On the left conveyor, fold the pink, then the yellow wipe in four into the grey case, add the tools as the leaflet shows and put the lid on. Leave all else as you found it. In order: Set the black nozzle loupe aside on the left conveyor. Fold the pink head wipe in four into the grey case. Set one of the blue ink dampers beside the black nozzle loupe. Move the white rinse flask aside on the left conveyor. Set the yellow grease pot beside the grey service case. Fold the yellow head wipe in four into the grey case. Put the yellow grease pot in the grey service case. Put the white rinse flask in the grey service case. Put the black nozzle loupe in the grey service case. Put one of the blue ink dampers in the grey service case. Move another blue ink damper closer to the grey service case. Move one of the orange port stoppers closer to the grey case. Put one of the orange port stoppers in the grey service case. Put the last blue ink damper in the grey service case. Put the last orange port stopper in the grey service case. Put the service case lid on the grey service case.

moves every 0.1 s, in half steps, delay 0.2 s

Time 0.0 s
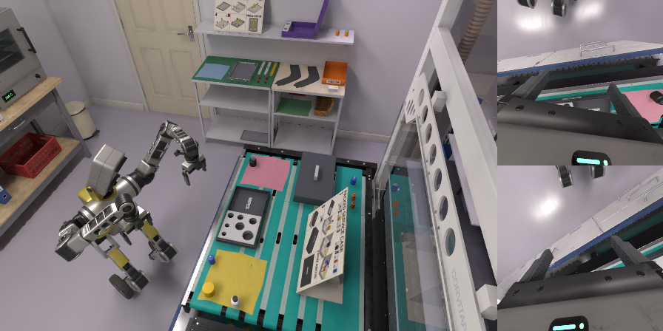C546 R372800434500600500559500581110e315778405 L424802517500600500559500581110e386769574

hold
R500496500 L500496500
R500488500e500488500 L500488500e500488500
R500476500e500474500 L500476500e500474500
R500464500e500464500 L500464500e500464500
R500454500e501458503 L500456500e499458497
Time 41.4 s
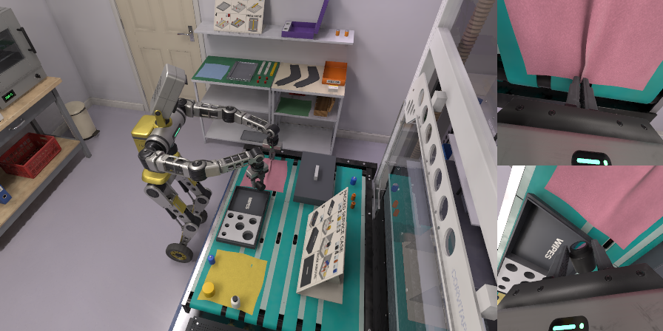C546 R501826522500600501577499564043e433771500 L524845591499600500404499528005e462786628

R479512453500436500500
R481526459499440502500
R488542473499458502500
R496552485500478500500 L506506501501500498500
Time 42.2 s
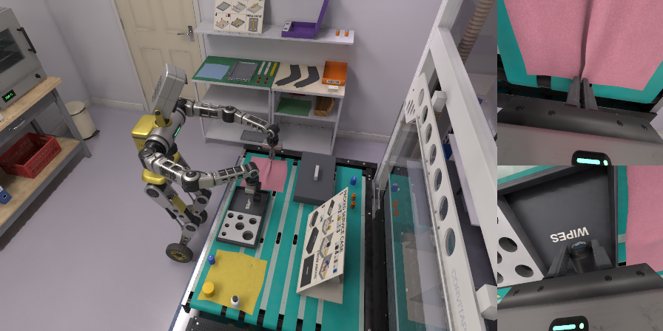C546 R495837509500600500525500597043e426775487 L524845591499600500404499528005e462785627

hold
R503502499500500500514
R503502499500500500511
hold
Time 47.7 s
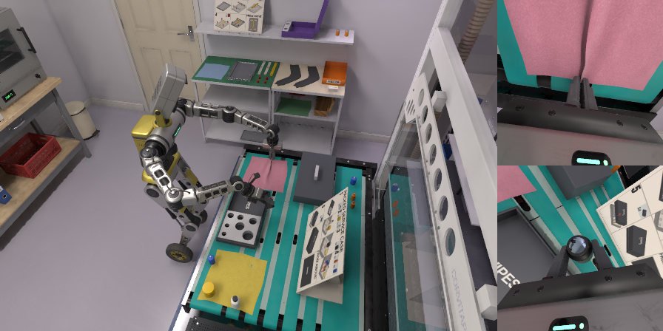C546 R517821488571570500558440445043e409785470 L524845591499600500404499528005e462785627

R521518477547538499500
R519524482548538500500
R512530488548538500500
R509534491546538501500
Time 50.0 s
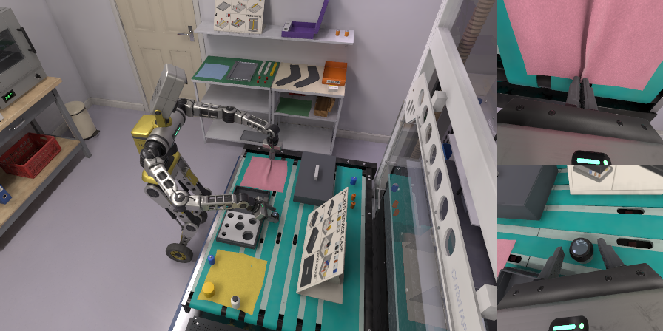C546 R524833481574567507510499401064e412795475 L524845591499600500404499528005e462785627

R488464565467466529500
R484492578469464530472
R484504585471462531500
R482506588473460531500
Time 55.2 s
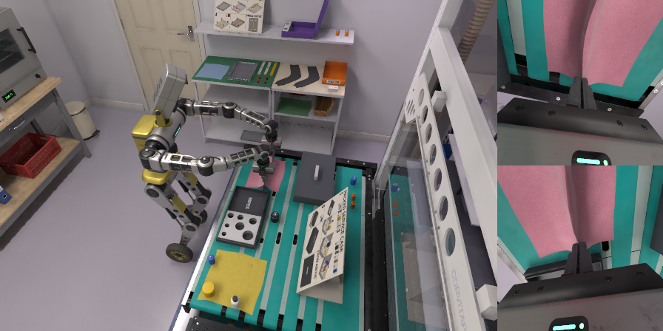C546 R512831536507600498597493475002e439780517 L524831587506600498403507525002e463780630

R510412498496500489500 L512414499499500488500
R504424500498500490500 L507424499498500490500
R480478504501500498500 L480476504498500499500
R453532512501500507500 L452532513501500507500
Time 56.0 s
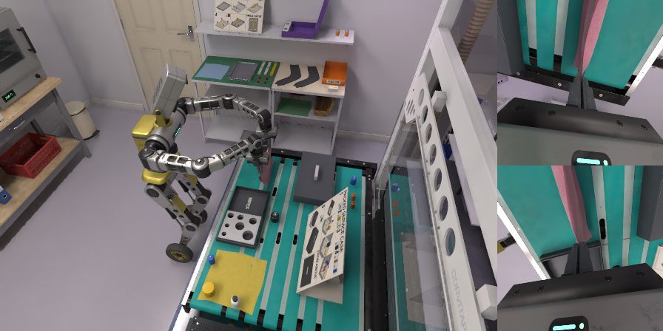C546 R504819538511599497596489475002e436772506 L517818589510599497404511525002e463772642

R437564518503500512500 L437562518504500511500
R438562516502500510500 L438562516504500511500
R442556516 L442558516
R448552514501500503500 L448552514
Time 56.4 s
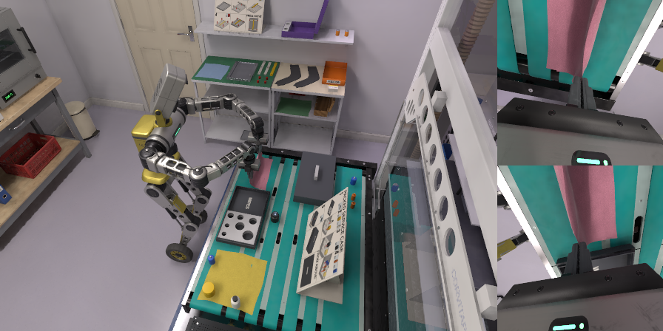C546 R490832542502600500597498475002e433780498 L503832592502600500403502525002e463780652

R456540511 L457540511
R465528508499500502523 L465528508499500502523
R480516504 L480516504
L495508502
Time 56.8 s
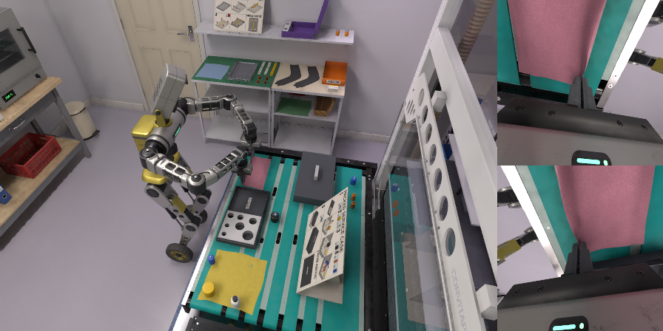C546 R480842544500600500597500475002e430786493 L493842595500600500403500525005e461785659

R500502500 L500502500
L500500500
hold
hold
hold
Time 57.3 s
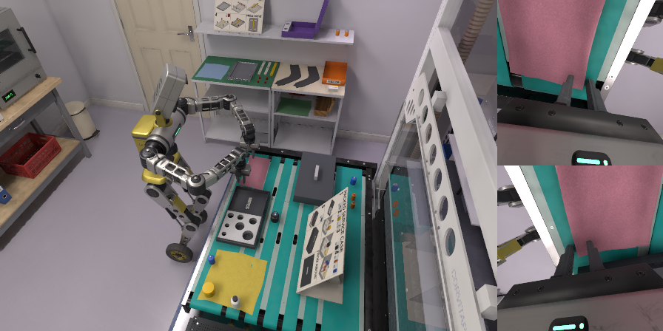C546 R478844545500600500597500475025e429787492 L491843595500600500403500525025e460786661

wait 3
R500498500
hold
hold
R498500499
hold
R500494500 L500496500
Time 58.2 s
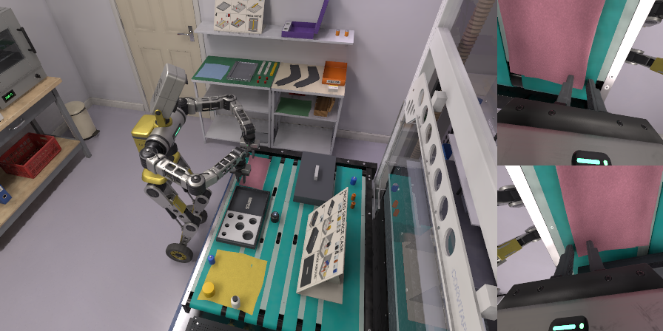C546 R478843545500600500597500475025e429786492 L491843595500600500403500525025e460786661

R502464501501506498500 L502470501498490495500
R504434502500516496500 L503442499496478489511
R507430503499532493500 L502440496494466484500
R515448507499544493511 L503454493491456481500
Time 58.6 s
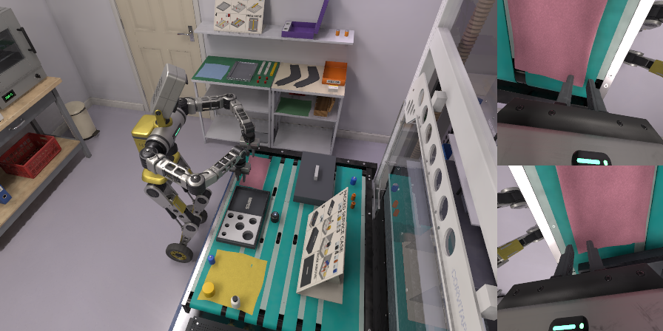C546 R478838545501600500596499472025e429785492 L491839595503600499402503520025e460785661

R525464512500548491500 L501466487489452482500
R536476518500550489500 L498472479487452481500
R541488521502550490500 L495478472485452480500
R543496522503550488500 L493486466482452481500
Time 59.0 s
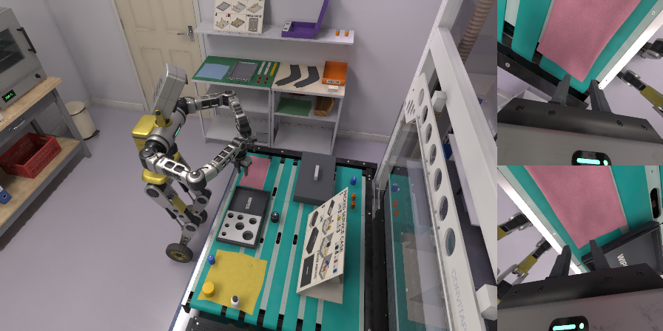C546 R482828547507600498582493443036e430779493 L491829593517598495402516487036e460781664

R545500522503550488500 L492494465480452482500
R545504522503550488500 L492500465477452483500
R545504522506550487500 L492502464475454482500
R545504522506550487500 L492502464475456482500e505510478
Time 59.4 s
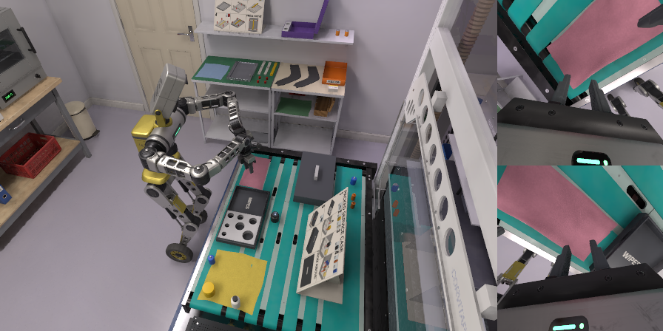C546 R492827552514599497555489417036e434779500 L490827586533594491416525451036e460781662

R545504522506548487500 L491502463473456483500e505510478
R545504522508548488500 L492502465470456484500
R545504522508548486500 L490504465469458486500
R545504522509548484500 L490502465467460485500
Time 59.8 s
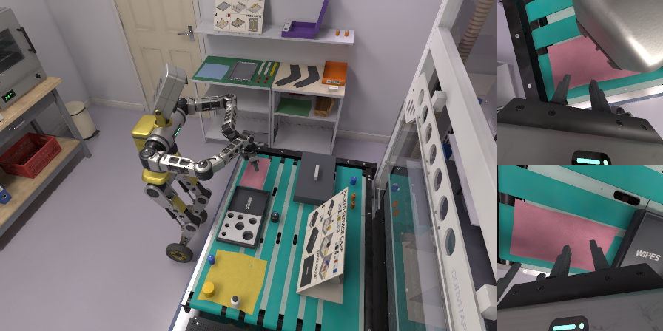C546 R501828557521598494520490403036e437779509 L488827578549586487441522423036e461784658

R545504522511548485500 L492502465465460486500
R541502521510544487500 L493502468466464487500
R525502513506528492500 L495502478479478493500
L497500492493492497500
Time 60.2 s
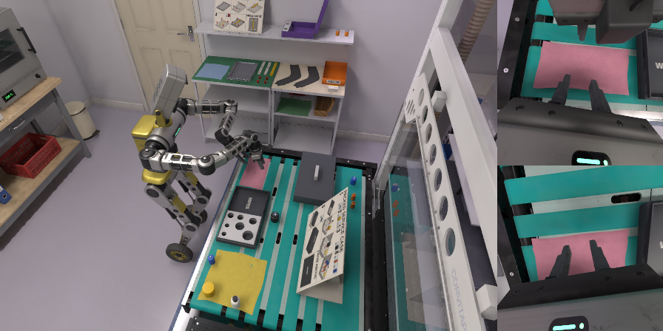C546 R511829561528596493483497401036e439780518 L486828571562577484468505405036e462790652

hold
hold
R496532498 L508532497
R493560497 L514560493
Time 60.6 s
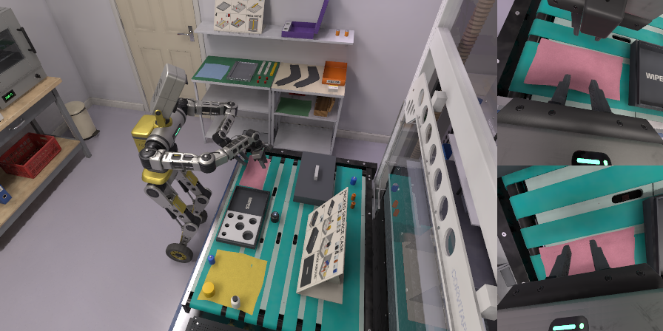C546 R513829562530595492475500403036e440780522 L486828569565574483475500403036e462792649

R495564496 L511566494
R499550497 L505550498
R497538501500502500500 L500538500
R499528502 L500528500
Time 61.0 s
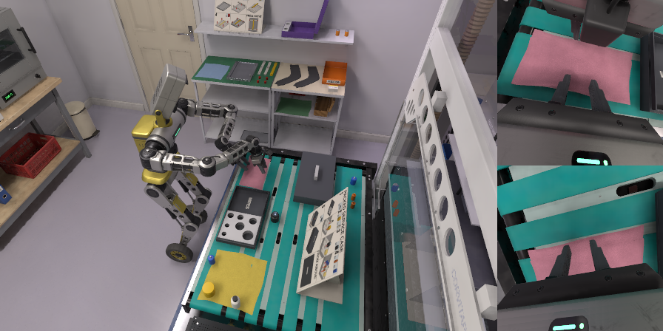C546 R512839562530595492475499403036e440785521 L488839568565574483475500403036e461797649

R503514499 L501514498
R503506499500500500490 L501506498500500500490
R501506498500500500490 L500506500499500502490
R498506499500500500490 L497506501501500503490
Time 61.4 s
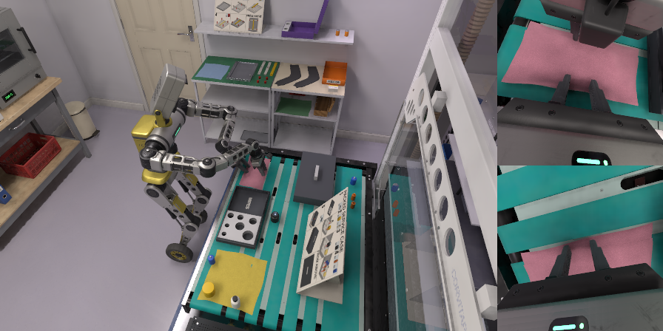C546 R512844562530595492474500403035e439788521 L488843568565574483475500403036e460800649

R500506500500500500490 L497506501501500503490
R501506498499500502492 L500506500502502501490
R501506498499500502492 L499506502500500500492
R498506499500500500492 L497506503501500503492
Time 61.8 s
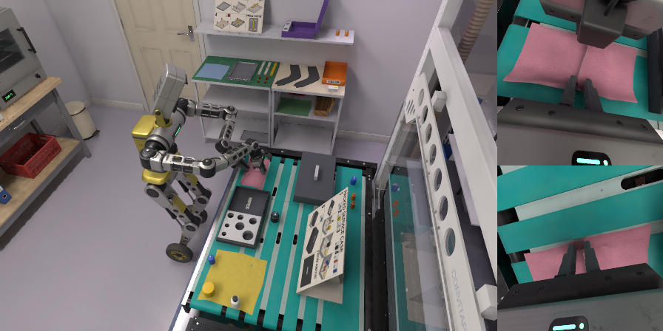C546 R512844562530595492474500403016e439788521 L488843568565574483475500403015e460800649

R501506498500500500495 L497506501501500503500
L500506500
hold
hold
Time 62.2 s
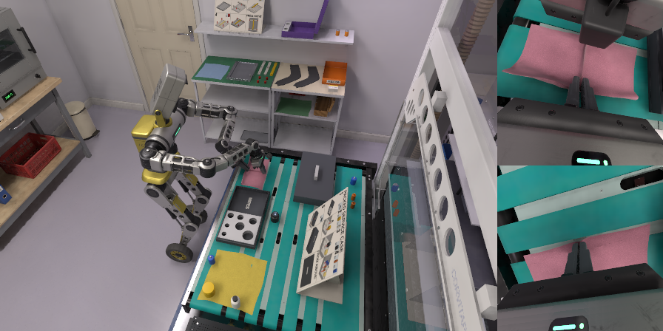C546 R512844562530595492474500403002e439788521 L488843568565574483475500403006e460800649

hold
hold
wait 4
R500466500 L503468499
R497426501 L505430498e512458499
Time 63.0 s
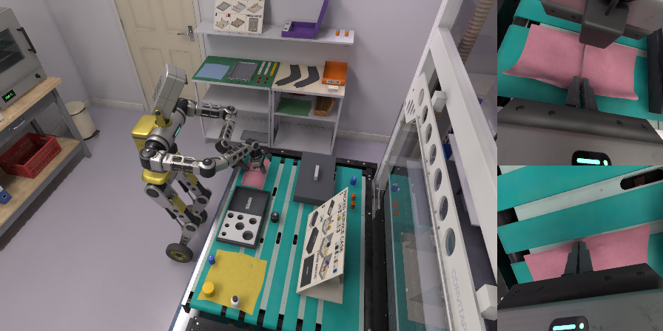C546 R512844562530595492474500403002e439788521 L488843568565574483475500403006e460800649

R497402501 L503406499500500500495
R497404501 L500406500
R500406500 L502406501
R498406499 L501406498
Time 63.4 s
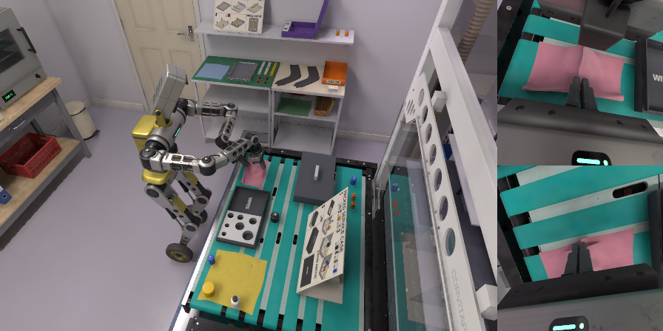C546 R511831562530595492474500403002e440781520 L489831568565574483475500403002e462793649

R498406495 L498408495
R498412486 L498412484
R496428461 L496428461
R492448435500498500500 L492446435
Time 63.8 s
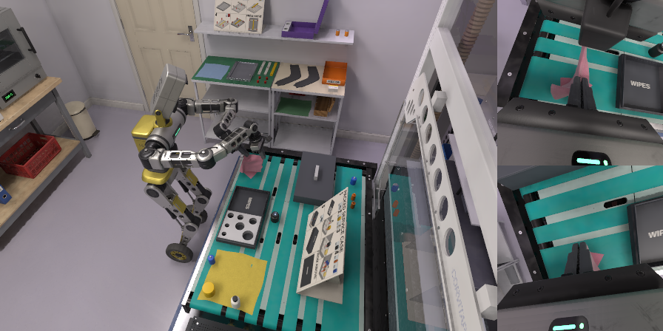C546 R511811562530595492475500403002e439771521 L489811567565574483474500403002e463784647

R491472417 L490472416500498500500
R490490410 L489490409
R489500407 L489500407
R489506407 L489504407
